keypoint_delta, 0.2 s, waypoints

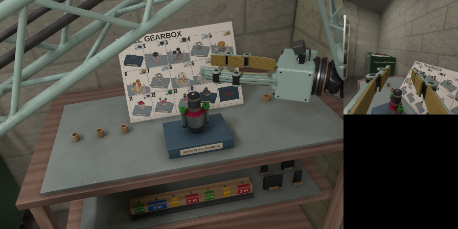R 77 357 728, -91 0 42, 42 0 91, 70. Camera 637, -6 56 82, 99 11 0

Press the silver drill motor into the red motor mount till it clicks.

done
